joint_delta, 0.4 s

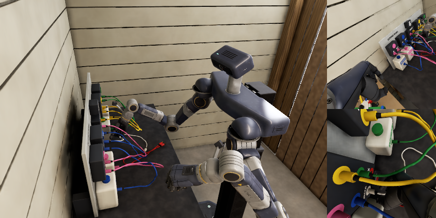R joints 39 41 -31 85 28 -89 116, 614 -297 148, 63 58 -52, 0 -67 -74, 8, tips 15 31 124, 16 63 125, 7 43 74, -10 40 66, -22 40 59. L joints 82 76 -38 100 103 -95 -5, 406 343 386, 12 -25 -96, -88 43 -22, 12, tips 15 -28 124, 16 -66 125, 6 -44 75, -10 -40 66, -21 -39 59. Torso joints 605. Base. Camera 598 864 1014, -22 -83 -51, -97 24 2

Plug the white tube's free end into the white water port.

R502467479566438476539501t500500500i500500500m500500500r500500499l500500499 L500500500500500500500499t500500500i500500500m500500500r500500499l501500499 B500500500
